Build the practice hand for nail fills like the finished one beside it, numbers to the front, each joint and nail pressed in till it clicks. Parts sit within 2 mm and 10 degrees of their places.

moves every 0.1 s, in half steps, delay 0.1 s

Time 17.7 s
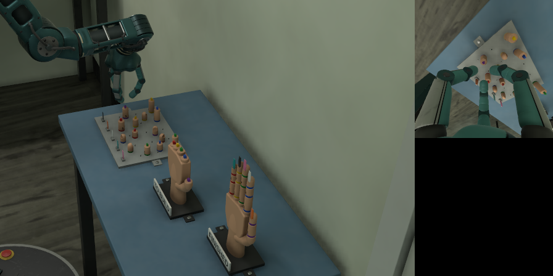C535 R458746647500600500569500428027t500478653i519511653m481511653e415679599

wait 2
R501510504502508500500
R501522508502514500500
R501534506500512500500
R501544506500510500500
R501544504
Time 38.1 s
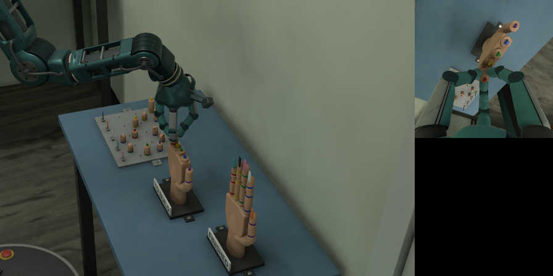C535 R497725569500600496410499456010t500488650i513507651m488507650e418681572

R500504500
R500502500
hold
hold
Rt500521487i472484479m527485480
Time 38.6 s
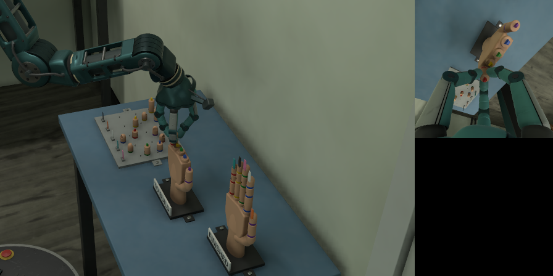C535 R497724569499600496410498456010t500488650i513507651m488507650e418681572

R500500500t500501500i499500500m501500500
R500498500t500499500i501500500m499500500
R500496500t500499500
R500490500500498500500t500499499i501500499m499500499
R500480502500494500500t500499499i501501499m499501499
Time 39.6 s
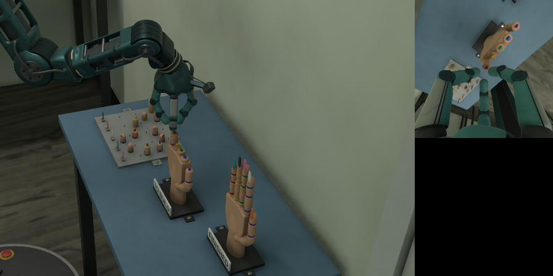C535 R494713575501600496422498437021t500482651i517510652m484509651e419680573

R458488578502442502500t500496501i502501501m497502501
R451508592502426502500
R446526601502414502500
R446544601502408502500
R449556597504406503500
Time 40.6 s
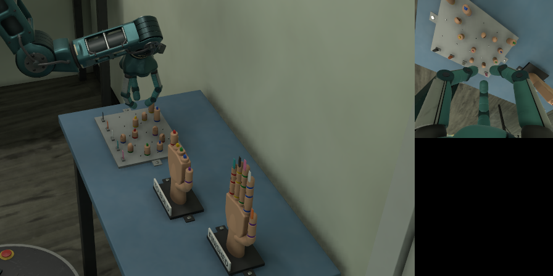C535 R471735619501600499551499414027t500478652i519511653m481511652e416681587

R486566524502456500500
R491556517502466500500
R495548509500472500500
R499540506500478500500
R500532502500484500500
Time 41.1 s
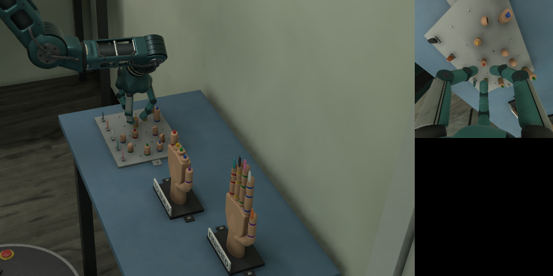C535 R468751624500600500579500438027t500478652i519511653m481511652e422678592

R500518502
R500510500500496500500
hold
hold
R500500500
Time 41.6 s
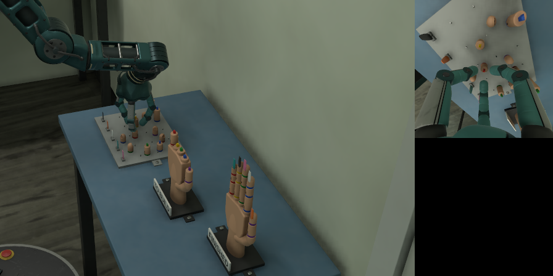C535 R468755624500600500582500443027t500478652i519511653m481511652e423677592

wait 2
R500512500
R500524498500502500500
R500530498
R500530500
R500520500
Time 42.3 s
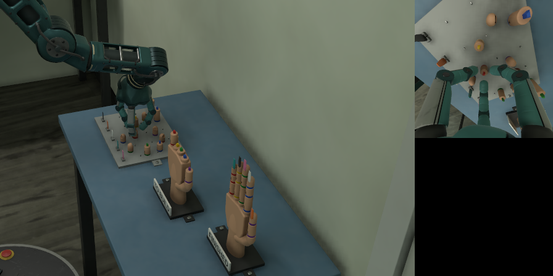C535 R468760624500600500582500442027t500478652i519511653m481511652e426675593

R500510500
R500504500
hold
R500500500
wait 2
Rt500504501i495497500m504498501
Rt500510501i491495500m509495501
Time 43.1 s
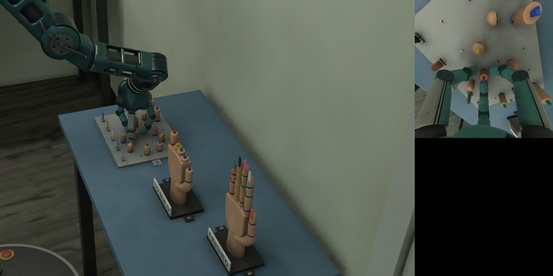C535 R468762624500600500582500442027t500478652i519511653m481511652e427674594

Rt500505498i493496497m506496497
Rt500520490i475485484m525486484
Rt500506497i493496496m508496496
Rt500519491i478487486m522487486
Rt500532479i464479467m537478467
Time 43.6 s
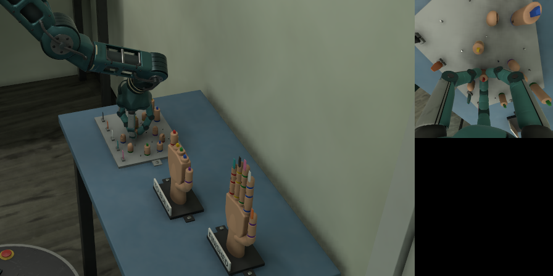C535 R468762624500600500582500442011t500486652i512507651m488507651e427674594

Rt500540467i456474449m545474449
R500494500t500539468i456475450m544474450
R500486500t500538470i457475453m543475453
R500474500500506498500t500537471i458476455m542475455
R500464498500514500500
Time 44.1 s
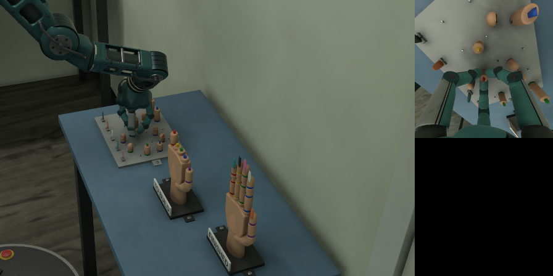C535 R468760624500600500581500442008t500488651i511506651m489507651e425676593

R504452490500526500500t500536472i459476456m542476456
R509442483500540500500
R515434470500554500500
R521426457500570500500i459476457m541476457
R529424444500582500500
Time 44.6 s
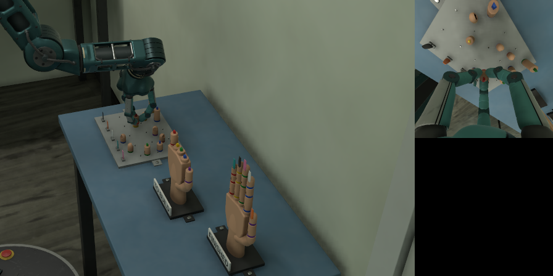C535 R470745619500600500555500416009t500488651i511506651m489507651e416682586

R535426433500592500500
R538432425500598500500
R540440423500600500500
R540446423500598500500
R542450422500594500500
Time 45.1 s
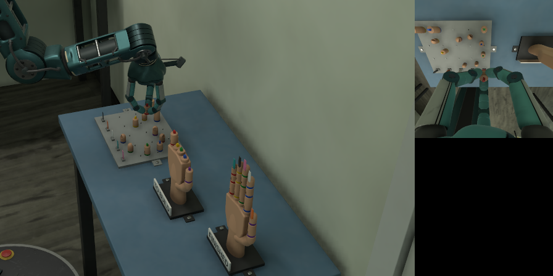C535 R480726600500600500469500405009t500488651i511506651m489507651e411684579

R540458423500588500500
R538464427498580500500
R534470434498566502500
R531476442500556500500
R528484450500546500500
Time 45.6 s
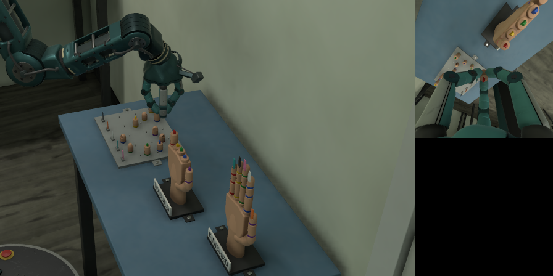C535 R491715580500600501413500451009t500488651i511506651m489507651e415682575

R523490455498536500500
R520496463498528500500
R515502470498522500500
R509506479500514500500
R505506491500506500500
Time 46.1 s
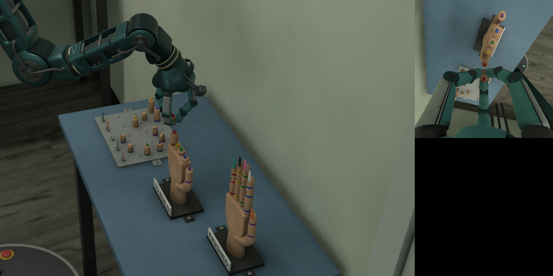C535 R497714570500600500402500479009t500488651i511506651m489507651e419681573

R502504498498502500500
hold
hold
R500500500500500500500
hold
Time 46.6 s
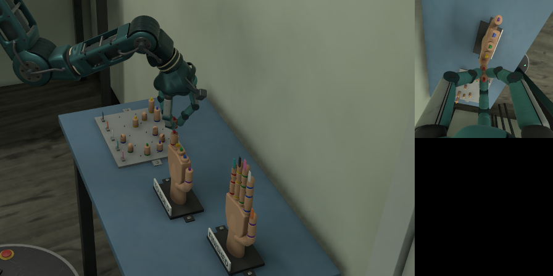C535 R497715569500600500402500481009t500488651i511506651m489507651e419681573

hold
R500506500500506498500
R500510498501508496500
R500510500500506498500
R500508500
R500508500
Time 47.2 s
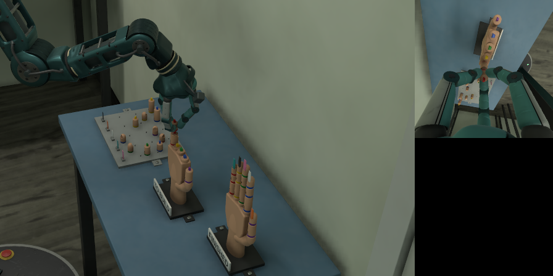C535 R497717569501600500401501485009t500488651i511506651m489507651e417681573

R500508500m541476458
R500512500
R500518500
R500524500
R500530500
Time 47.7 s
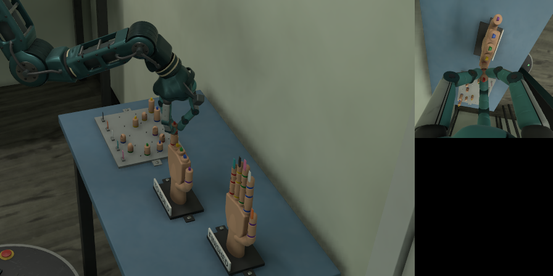C535 R497719569502600500401502485008t500488651i511506651m489507651e417681573

R500530500
R500524500i458476456m542476456
R500514500t500536472i458476455m543475455
R500506500
R500504500
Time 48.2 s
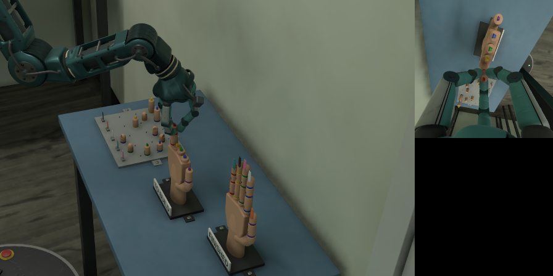C535 R497719569501600500401502485008t500488651i511506651m489507651e417682573

hold
hold
R500502500t500521488i475485481m526485481
R500500500t500501500i499500500m501500500
Rt500499500i501500500m499500500
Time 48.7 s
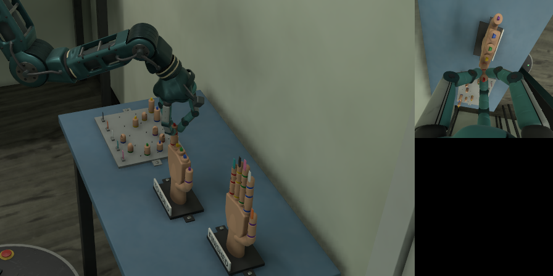C535 R497719569501600500401501485010t500487651i511507651m488507651e417682573

R500498500t500499500m499501500
R500490500t500499499i501500499m499500499
R500478502500498500500t500498499i501501499m499501499
R498466510500494500500t500495500i505503500m496503500
R495462521500492500500t500493501i506504501m495503501
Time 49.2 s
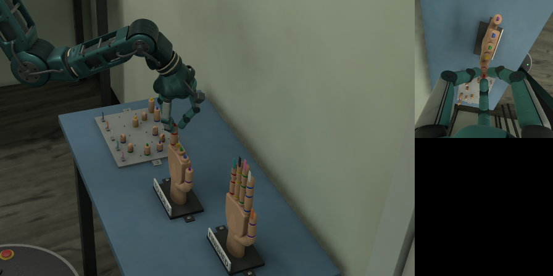C535 R497714570501600500401501483017t500483651i514508651m485509651e418681573

R492462539500488500500t500495501i505503501
R487466557500486500500
R484476578500482500500
R479486594500476500500
R475498611500472502500
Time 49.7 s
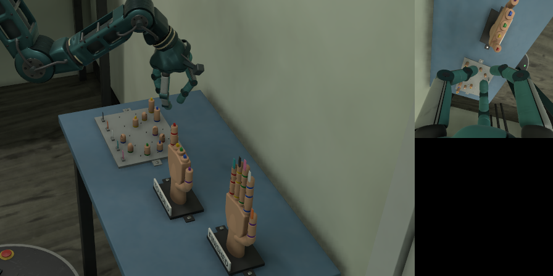C535 R492707590502600500406502465027t500478652i519511652m481511652e418681579

R473510621502468502500
R473520625502464502500
R473530625500462500500
R473540623500462500500
R473548619502462500500
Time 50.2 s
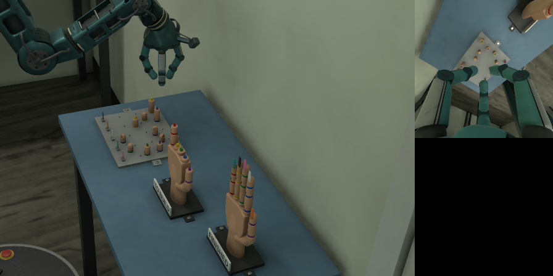C535 R485713621501600499422500438027t500478652i519511652m481511652e414682589

R476556616502464500500
R477564608502466500500
R479572598502466500500
R483576584502470500500
R488576563502476500500
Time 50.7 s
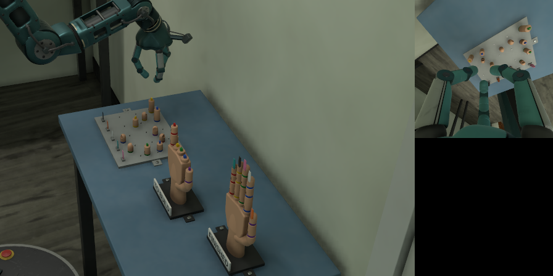C535 R479731650500600499445499416027t500478652i519511652m481511652e415680599

R493570545502482498500
R496560528502486498500
R498552516502490500500
R498544510502492500500
R499536504502494498500
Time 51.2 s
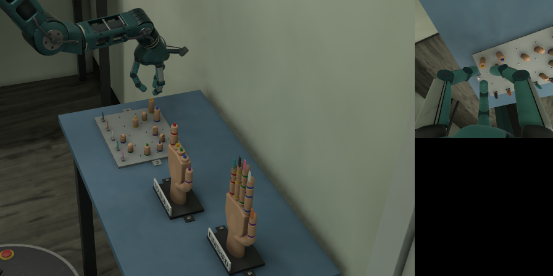C535 R477748658499600500457499410027t500478652i519511652m481511652e418677603

R500522502500496498500
R500510500500498500500
R500504500
hold
hold
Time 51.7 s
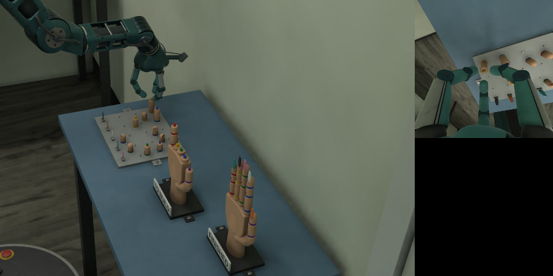C535 R477751658500600500459500409027t500478652i519511652m481511652e419676604

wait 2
R500510498500502500500
R498522498
R500526500500502500500
R500524502
R500516500
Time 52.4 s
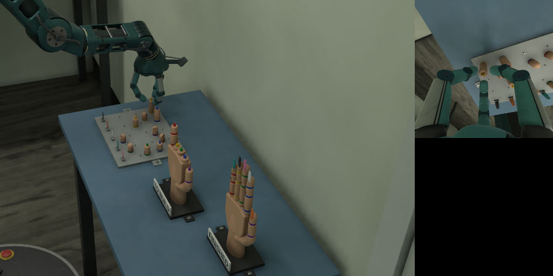C535 R477755658500600500457500410027t500478652i519511652m481511652e420675605

R500510500
R500504500
hold
hold
Rt500505500i496498500m504498500
Rt500510500i491495500m508495500
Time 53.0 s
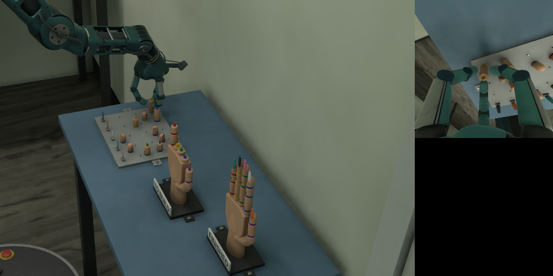C535 R477757658500600500457500410026t500479652i519511652m481511652e420675605

Rt500505498i494497497m506496497
Rt500519490i477487485m524486485
Rt500508496i490494495m510494495
Rt500523488i474485482m527484481
Rt500535474i460477461m540477460
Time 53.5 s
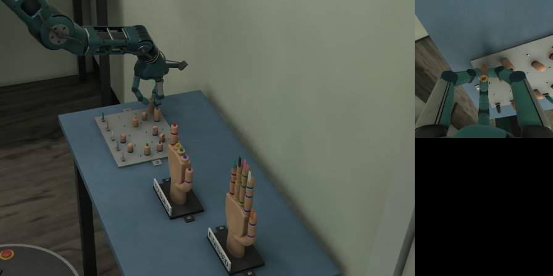C535 R477757658500600500457500410012t500486651i513507651m487507651e420675605

Rt500539468i456475451m544475450
R500496500
R500486500i457475452m543475451
R500472498
R501460496
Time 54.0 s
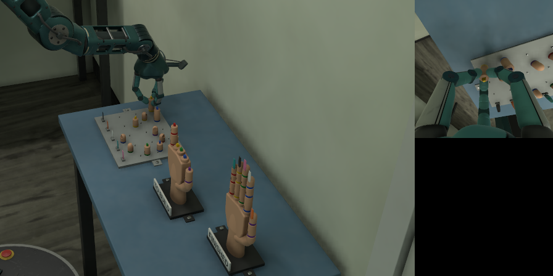C535 R477755658500600500457500410010t500487650i512507650m488507651e419676604

R501446492
R504436484
R509424469
R512412451
R515408431
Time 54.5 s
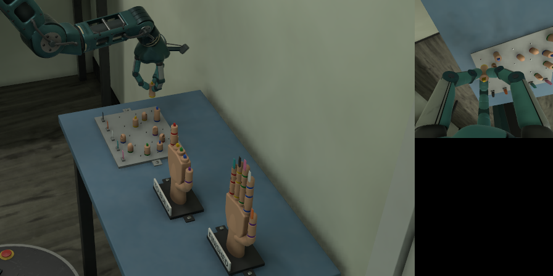C535 R478738653500600500457500410010t500487650i512507650m488507651e416679599

R519410416
R523416402
R525424393
R528434387
R530442383
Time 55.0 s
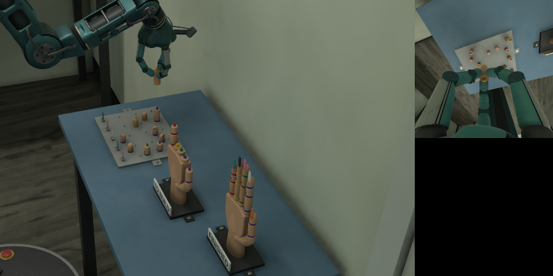C535 R485713624500600501457501410010t500487650i512507650m488507651e419680589

R529450379
R529456377
R529466375
R532474373
R529486379
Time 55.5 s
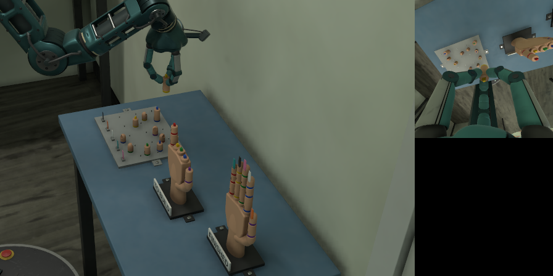C535 R492703594500600501457501410010t500487650i512507650m488507651e427676576

R526498387
R523510402
R518522422
R513534443
R509542465
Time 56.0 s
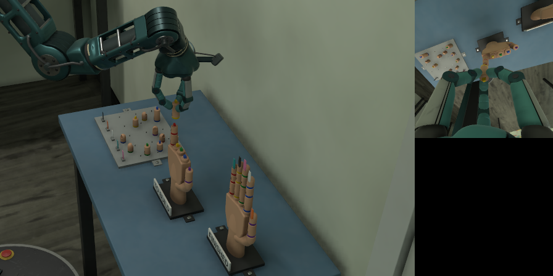C535 R499706566500600501457500410010t500487650i512507650m488507651e432672565

R505544483
R501540494
R500530500
R500518502
hold
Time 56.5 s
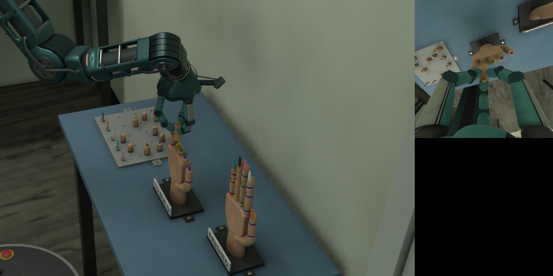C535 R499715563500600500457500410010t500487650i512507650m488507651e430673564

R500502500500498500500
hold
hold
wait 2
R500504502502498502500
R500508502
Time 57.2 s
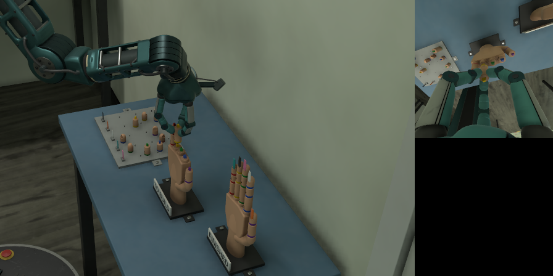C535 R499716563499600501459500409010t500487650i512507650m488507651e431673564

R502508502500498502500
R500508500
R500508500
R500508500
R500512500
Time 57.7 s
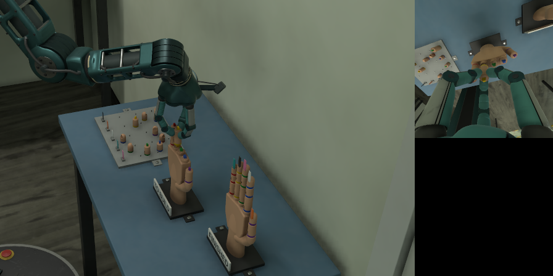C535 R500718564498600500459500409010t500487650i512507650m488507650e431673564

R500518500
R498524500
R498530500
R498530500
hold
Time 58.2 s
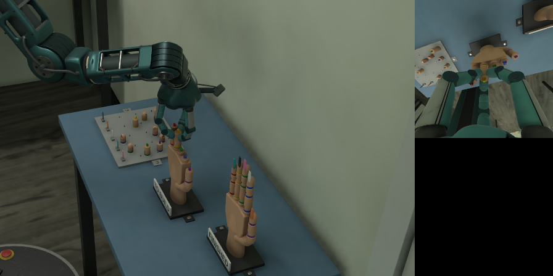C535 R500720564499600500460500409010t500488650i512507650m488507650e431673564

R500514500
R500504500
R500502500
hold
hold
